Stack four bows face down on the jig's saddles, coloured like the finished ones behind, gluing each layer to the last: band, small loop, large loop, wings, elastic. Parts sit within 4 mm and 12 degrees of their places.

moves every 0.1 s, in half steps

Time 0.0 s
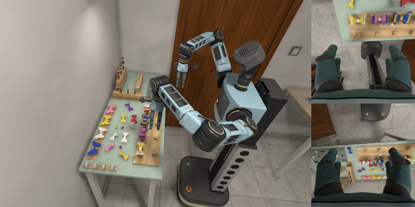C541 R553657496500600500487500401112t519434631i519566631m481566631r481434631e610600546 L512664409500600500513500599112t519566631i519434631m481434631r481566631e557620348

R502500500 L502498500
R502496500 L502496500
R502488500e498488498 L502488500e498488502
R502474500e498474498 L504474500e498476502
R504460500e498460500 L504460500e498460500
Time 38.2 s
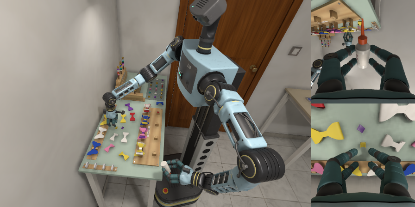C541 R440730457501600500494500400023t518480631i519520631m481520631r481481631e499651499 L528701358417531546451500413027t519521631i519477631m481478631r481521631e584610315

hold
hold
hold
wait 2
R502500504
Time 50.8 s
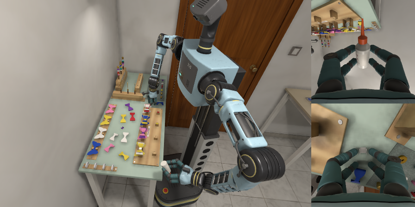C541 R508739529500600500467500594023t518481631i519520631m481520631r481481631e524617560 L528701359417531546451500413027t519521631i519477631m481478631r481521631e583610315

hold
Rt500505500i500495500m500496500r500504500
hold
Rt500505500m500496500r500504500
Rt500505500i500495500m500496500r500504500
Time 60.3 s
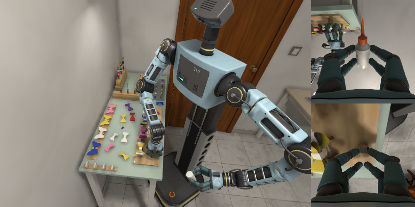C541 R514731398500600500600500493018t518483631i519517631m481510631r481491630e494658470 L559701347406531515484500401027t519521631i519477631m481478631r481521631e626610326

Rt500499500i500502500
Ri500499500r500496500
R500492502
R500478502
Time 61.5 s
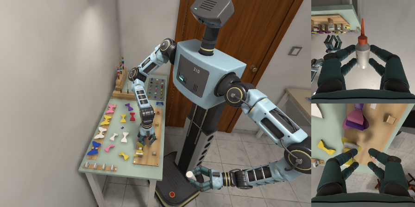C541 R499716413504600494597497525023t518480631i519519631m481519631r481481631e480648490 L559701348406531515484500401027t519521631i519477631m481478631r481521631e626610326

R392498617489454495500
R392498617489454495500
R390498617489454495500
R390498617491454495500
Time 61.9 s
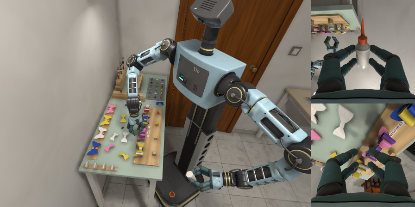C541 R482716432510599489587497549023t518480631i519519631m481519631r481481631e476636510 L559701348406531515484500401027t519521631i519477631m481478631r481521631e626610326

R388502617491454495500
R390506615489454495500
R405526601489454495500
R432554574490454497500
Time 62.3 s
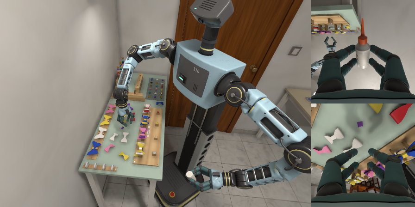C541 R464717450516598487571497570023t518480631i519519631m481519631r481481631e476626520 L559701348406531515484500401027t519521631i519477631m481478631r481521631e626610326

R461572545492462497500
R482570520494474499500
R495552509
hold
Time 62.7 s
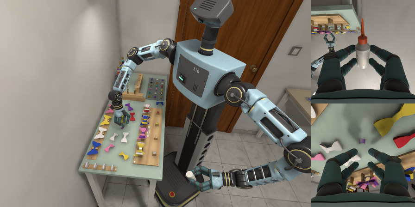C541 R459728455520597486558499581023t518480631i519519631m481519631r481481631e477630518 L559701348406531515484500401027t519521631i519477631m481478631r481521631e626610326

R502512502500498502500
hold
R502500502
hold
R502500502498502498500
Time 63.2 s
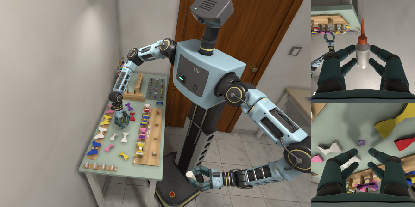C541 R459730455520597486558500582023t518480631i519519631m481519631r481481631e477631517 L559701348406531515484500401027t519521631i519477631m481478631r481521631e626610326

R500506500493506491500
R498514500486512481500
R496526500483516478500
R496532498484516480500
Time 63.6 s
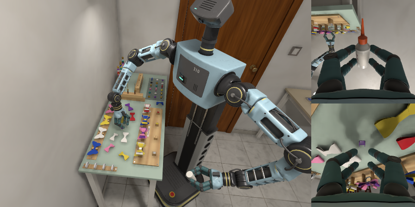C541 R459732455527594480562499579023t518480631i519519631m481519631r481481631e477632516 L559701348406531515484500401027t519521631i519477631m481478631r481521631e626610326

R498536498488510487500
R500532500
R500522502
hold
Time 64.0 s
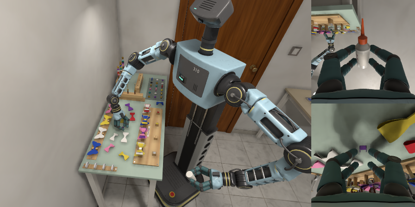C541 R459737455531591474565500576023t518480631i519519631m481519631r481481631e478636514 L559701348406531515484500401027t519521631i519477631m481478631r481521631e626610326

hold
hold
hold
Rt500504500i500496500m500496500r500504500
hold
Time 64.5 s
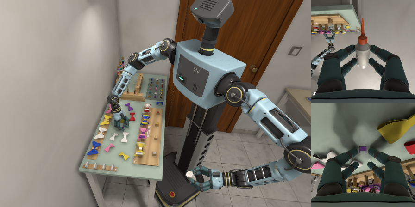C541 R459737455531592474565500576020t518482631i519518631m481517631r481482631e478636513 L559701348406531515484500401027t519521631i519477631m481478631r481521631e626610326

hold
Rt500504500i500496500m500496500r500504500
Ri500496500m500496500r500504500
Rt500504500i500496500
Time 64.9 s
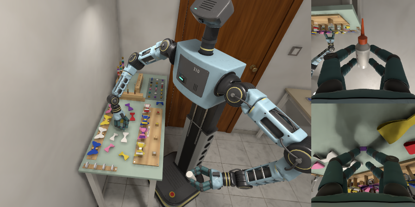C541 R459737455531592474565499576014t518485631i519516631m481514631r481486631e478636513 L559701348406531515484500401027t519521631i519477631m481478631r481521631e626610326

Rt500499500i500501500m500496500r500504500
Rm500496500r500504500
hold
Rm500496500r500504500
Rm500496500r500504500
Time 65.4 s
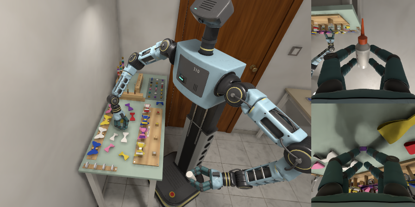C541 R459737455531592474565500576015t518485631i519516631m481508631r481492631e478636513 L559701348406531515484500401027t519521631i519477631m481478631r481521631e626610326

Rm500496500r500504500
Rt500501500i500498500m500499500r500501500
Rt500503499i500495499m500496498r500504498
R502492500
R502478500t500503499
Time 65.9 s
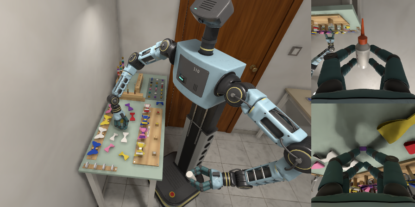C541 R459737455531592474565500576013t518486630i519515631m481506631r481493631e478636514 L559701348406531515484500401027t519521631i519477631m481478631r481521631e626610326

R500460500
R500442502
R502424502
R502406500
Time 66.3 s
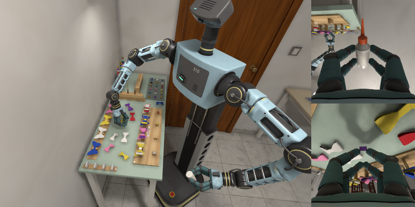C541 R459727455530592474565500576013t518486630i519515631m481506630r481493630e478632518 L559701348406531515484500401027t519521631i519477631m481478631r481521631e626610326

R502406500
R502420502
R500444502
hold
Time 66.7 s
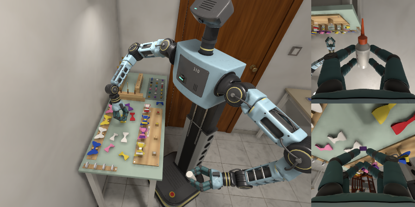C541 R459715455530592474565500576013t518486630i519515631m481506630r481493630e477624523 L559701348406531515484500401027t519521631i519477631m481478631r481521631e626610326

hold
hold
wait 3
R504500500
hold
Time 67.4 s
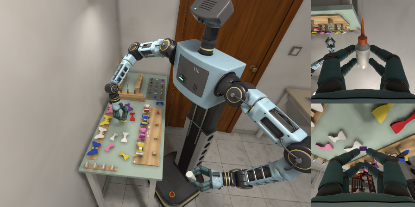C541 R459714455531592474565500576013t518486630i519515631m481506630r481493630e477624523 L559701348406531515484500401027t519521631i519477631m481478631r481521631e626610326

hold
hold
B500500499
B500500491
B500500475
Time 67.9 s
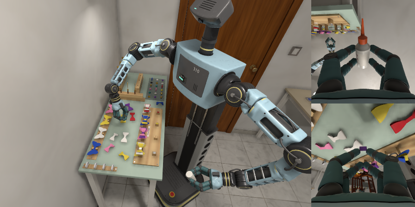C541 R459714455531592474565500576013t518486630i519515631m481506630r481493630e478624524 L559701348406531516484500401027t519521631i519477631m481478631r481521631e625610325

B500500458
B500500445
B500500436
B499500433
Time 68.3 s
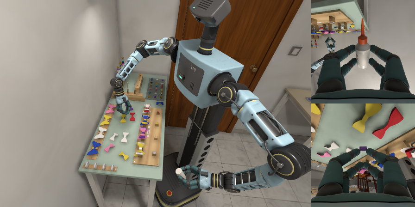C541 R461714470527592470575500567013t518486630i519515631m481506630r481493630e491624538 L546701350409531528471500404027t519521631i519477631m481478631r481521631e606610319

B499500435
B500500443
R502498500 B500500455
B500500471
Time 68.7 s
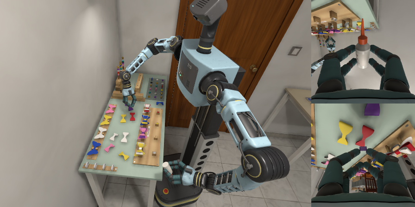C541 R468714490521591466586500552013t518486630i519515631m481506630r481493630e509624551 L530701357416531544454500411027t519521631i519477631m481478631r481521631e585610315

hold
hold
hold
hold
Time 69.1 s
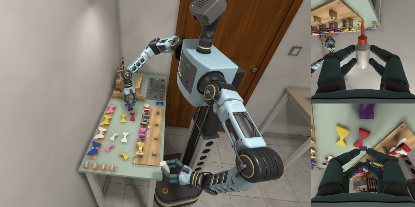C541 R470714493520591465587500549013t518486630i519515631m481506630r481493630e511624552 L527701359417531547451500413027t519521631i519477631m481478631r481521631e582610315

hold
R504500500
R512500485500504500500
R528500467500508500500
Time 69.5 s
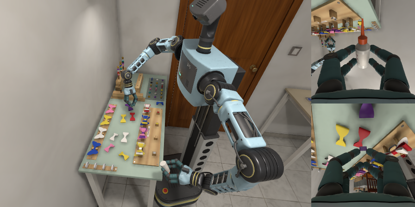C541 R471714492520592465588500548013t518486630i519515631m481506630r481493630e511624552 L527701359417531547451500413027t519521631i519477631m481478631r481521631e582610315

R551498436500516500500
R570498410500522500500
R588498385500528500500
R596498372498530500500
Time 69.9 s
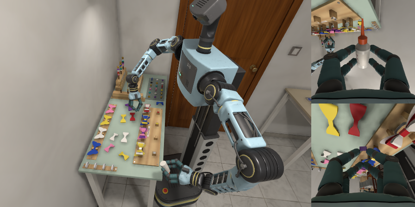C541 R482715477515592464593499537013t518486630i519515631m481506630r481493630e512625552 L527701359417531547451500413027t519521631i519477631m481478631r481521631e582610315

R602498368498532500500
R601498364498534500500
R603498364498534500500
R603498364498534500500
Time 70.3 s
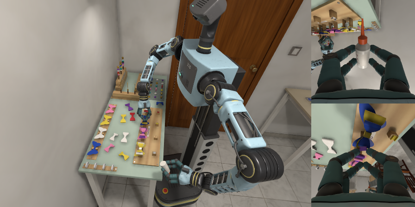C541 R498715455508592461598499520013t518486630i519515631m481506630r481493630e512634546 L527701358417531547451500413027t519521631i519477631m481478631r481521631e582610315

R603498364498534500500
R600504368498534500500
R584530390498536500500e536588413
R563556418498534502500
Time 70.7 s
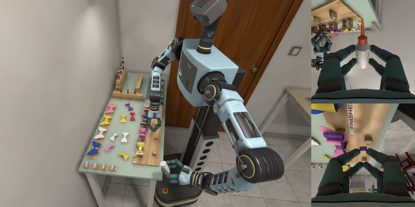C541 R513717434501592460600499500013t518486630i519515631m481506630r481493630e516650533 L527701358417531547451500413027t519521631i519477631m481478631r481521631e582610315

R537568454498526502500
R520564480
R508544497500508500500
Rt500502500i500495499
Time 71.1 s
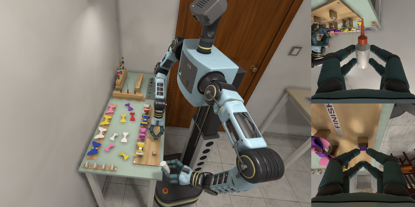C541 R516726430497591460600500492013t518486630i519515631m481506630r481493630e521657526 L528701358417531547451500413027t519521631i519477631m481478631r481521631e582610315

R500508504
hold
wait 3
R498500504
hold
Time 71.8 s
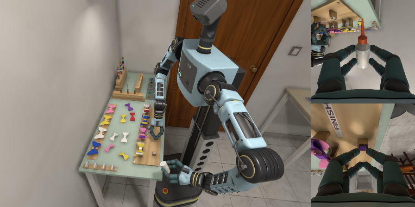C541 R516727430497592460600500491013t518485631i519514631m481506630r481493630e522657526 L528701358417531547451500413027t519521631i519477631m481478631r481521631e582610315

R498500504
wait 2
R502500502
R502502500
R502504500
